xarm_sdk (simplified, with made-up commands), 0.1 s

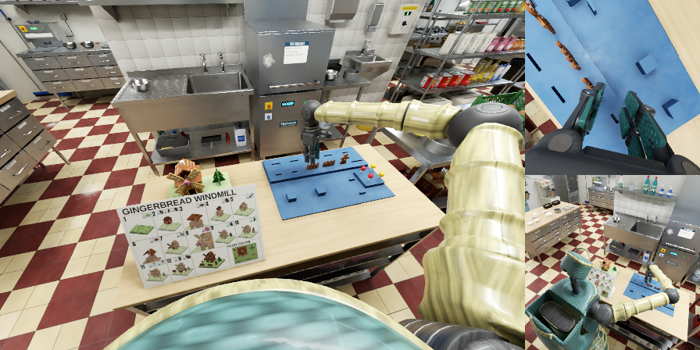R 797 -348 977, -13 -15 -98, -71 70 -1, 36. Base. Head -8 45. Camera 131 -12 1565, 70 -10 -71, -14 -99 0
arm.set_servo_cartesian([796.6, -347.8, 977.4, -179.3, -11.8, -134.8])
arm.set_gripper_position(273)
base.move(0.0, 0.0, 0.0)
head.move(-7.8, 45.2)

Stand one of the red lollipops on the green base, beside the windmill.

arm.set_servo_cartesian([793.2, -401.5, 971.3, -179.7, -13.6, -131.0])
head.move(-7.9, 45.2)
